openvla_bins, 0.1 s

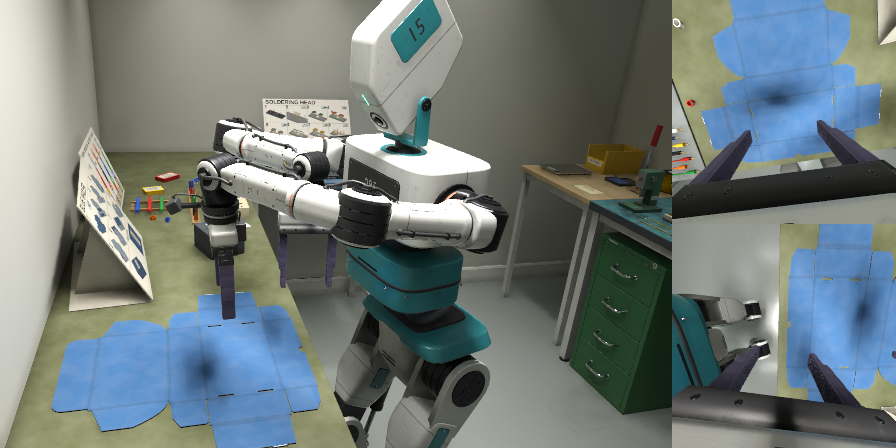R -67 126 1301, -6 94 33, -99 -1 -17, 90. L -221 142 1169, -3 91 41, -26 -40 88, 120. Base. Camera 1564, 6 -93 -36

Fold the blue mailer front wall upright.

132 130 127 128 121 125 179 131 134 131 127 129 123 239 128 128 128
